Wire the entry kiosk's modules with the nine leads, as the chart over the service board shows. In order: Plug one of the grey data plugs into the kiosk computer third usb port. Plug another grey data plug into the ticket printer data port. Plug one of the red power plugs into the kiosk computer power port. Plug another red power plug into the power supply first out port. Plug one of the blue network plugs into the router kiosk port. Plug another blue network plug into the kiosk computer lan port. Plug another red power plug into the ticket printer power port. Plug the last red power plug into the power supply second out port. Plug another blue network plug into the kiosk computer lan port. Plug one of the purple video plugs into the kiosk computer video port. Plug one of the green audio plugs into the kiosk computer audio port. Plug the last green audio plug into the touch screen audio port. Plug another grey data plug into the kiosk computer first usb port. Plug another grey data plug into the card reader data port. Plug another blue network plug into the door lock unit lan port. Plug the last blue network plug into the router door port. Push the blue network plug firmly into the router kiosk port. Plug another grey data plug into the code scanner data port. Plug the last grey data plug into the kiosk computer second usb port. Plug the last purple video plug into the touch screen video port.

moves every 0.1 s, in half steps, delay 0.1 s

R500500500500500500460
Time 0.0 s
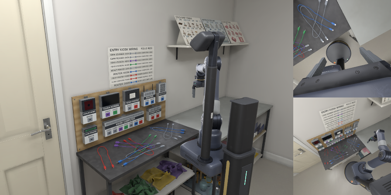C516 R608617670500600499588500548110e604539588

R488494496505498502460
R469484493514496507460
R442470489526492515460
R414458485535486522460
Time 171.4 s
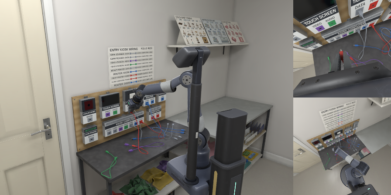C516 R470625617460578548577500564010e568556551

R512366471513490512500
R510368472517490515500
R509368475518490517500
R506378478515492516500
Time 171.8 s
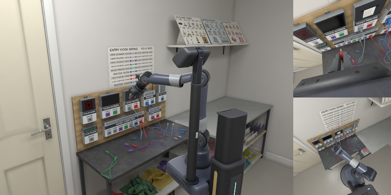C516 R472596611449568553572500569010e580555545

R505388481512492514500
R506404483512494514500
R507420486512494513500
R504434490510494509500
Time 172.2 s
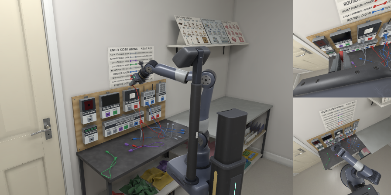C516 R473574607440557556568501573010e586555543

R504440490507496508500
R504444490506496509500
R504444490506496509500
R505446491507496508500
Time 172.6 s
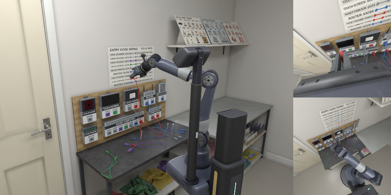C516 R473561604435550556566500576010e588555542

R504444490507496508500
R504442490506496509500
R504438490506496510500
R505422485509494511500
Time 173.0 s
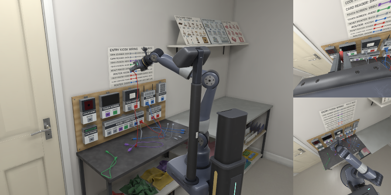C516 R474548602430544557563500577010e588555542

R508404482512494514500
R509388479513492516500
R508386477511492517500
R506410483510492515500
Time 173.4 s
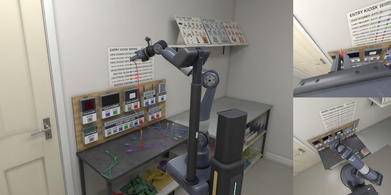C516 R475527598423531556559500581010e587555543

R504438490506494510500
R505466496505498507500
hold
hold
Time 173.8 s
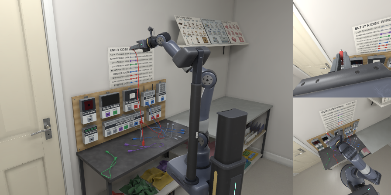C516 R475515595420523555557500582010e585555543

hold
hold
hold
hold
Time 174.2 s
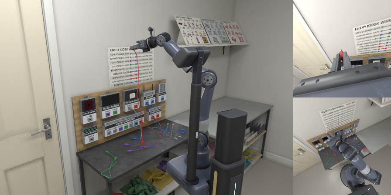C516 R475516595420523555557500582010e586555543

R501500502
hold
hold
hold
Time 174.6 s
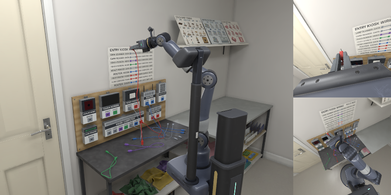C516 R475516595420523555557500582010e585555543

hold
hold
hold
hold
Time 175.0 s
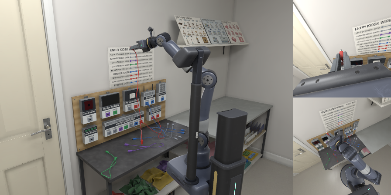C516 R475516595420523555557500582010e585555543

hold
hold
hold
hold
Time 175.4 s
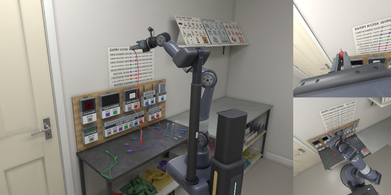C516 R475516595420523555557500582010e585555543

hold
hold
hold
hold
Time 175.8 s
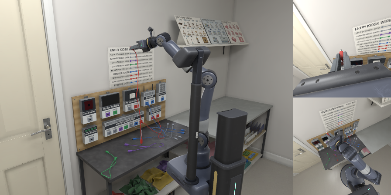C516 R475516595420523555557500582010e585555543

hold
hold
hold
hold
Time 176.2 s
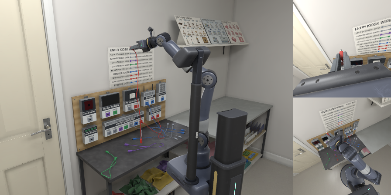C516 R475516595420523555557500582010e585555543

hold
hold
hold
hold
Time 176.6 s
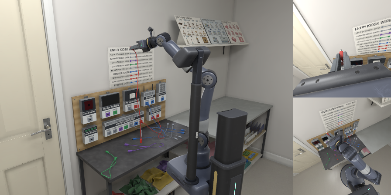C516 R475516595420523555557500582010e585555543

hold
hold
hold
hold
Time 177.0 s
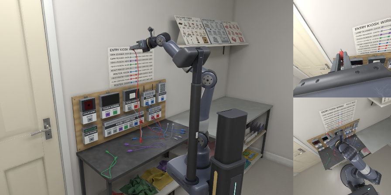C516 R475516595420523555557500582010e585555543

hold
hold
hold
hold
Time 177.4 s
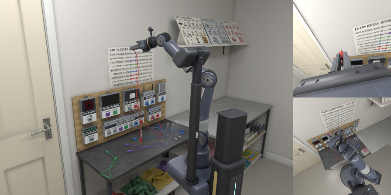C516 R475516595420523555557500582010e585555543

hold
hold
hold
hold
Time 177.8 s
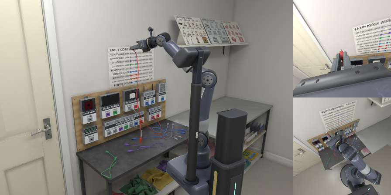C516 R475516595420523555557500582010e585555543

hold
hold
hold
hold
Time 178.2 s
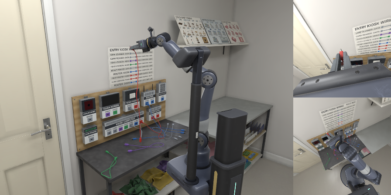C516 R475516595420523555557500582010e585555543

hold
hold
hold
hold
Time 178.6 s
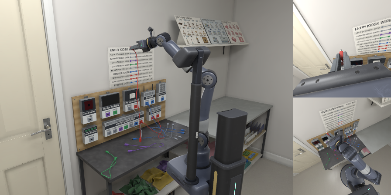C516 R475516595420523555557500582010e585555543

hold
R483512507497498499500
R464528512
R450556514499498498500
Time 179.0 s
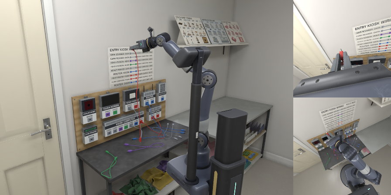C516 R473517596420524554556500583010e583555544

R450578510500496500500
R457602500
R464612491500496500500
R462594475500494500500
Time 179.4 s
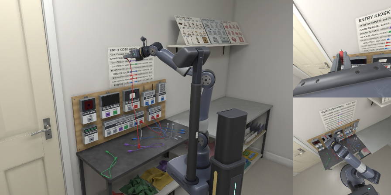C516 R462536597419524553554500584010e585555543

R457570468500494500500
R460548471499494498500
R471534482497494497500
R492534501497496497500
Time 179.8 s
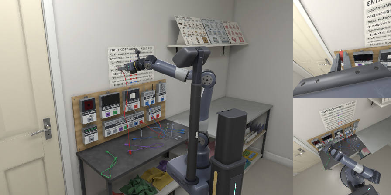C516 R453551591417525549551500586010e583555544

R512544523496500495500
R532564547495504493500
R548580565495506489500
R557590576495506487500
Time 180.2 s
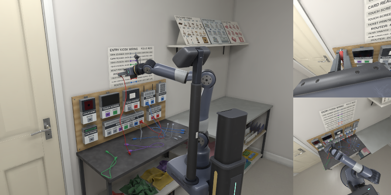C516 R457563598418530549551501586010e586555543

R559596582493506488500
R561596587490508487500
R562592589489510483500
R562588594488510481500
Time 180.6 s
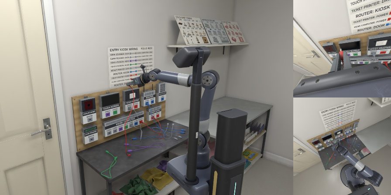C516 R470583616424541550555501583010e585555541

R561582598487512479500
R561578603485514478500
R563574606481514475500
R563574608481514475500
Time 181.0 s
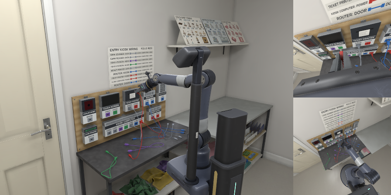C516 R483601637436557551562501578010e577555547

R561572607481514475500
R551578604482514477500
R536588600484514481500
R508598588488510487500
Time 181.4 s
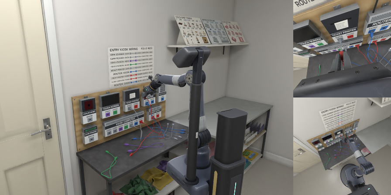C516 R495618659452574547570501572010e567558565

R480604577495506493500
R458598567498502496500
R445586561
R447556550
